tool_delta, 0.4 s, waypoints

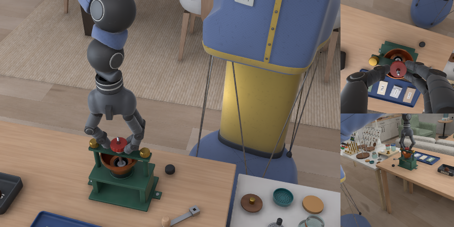R -136 735 711, 0 100 0, 100 0 -5, 33, tips 0 -28 176, 15 28 178, -15 28 177. Camera 925, 0 67 74, 100 0 0

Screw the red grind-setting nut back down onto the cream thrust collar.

R502501500500500592485t500513496i500489497m500490497
